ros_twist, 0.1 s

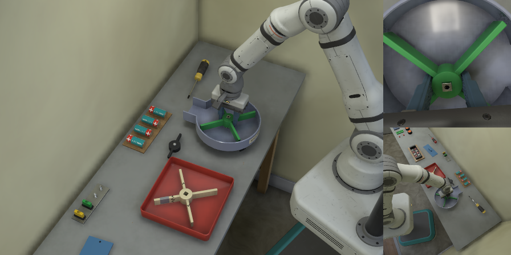R 491 113 73, 0 0 -100, 94 33 0, 39. Base. Camera -209 954 1268, 48 -46 -75, -69 -72 0

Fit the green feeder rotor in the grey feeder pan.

twist: {linear: {x: 0.000, y: 0.000, z: -0.023}, angular: {x: 0.00, y: 0.00, z: 0.00}}
gripper: {position: 0.034}
cmd_vel: {linear: {x: 0.000, y: 0.000}, angular: {z: 0.00}}
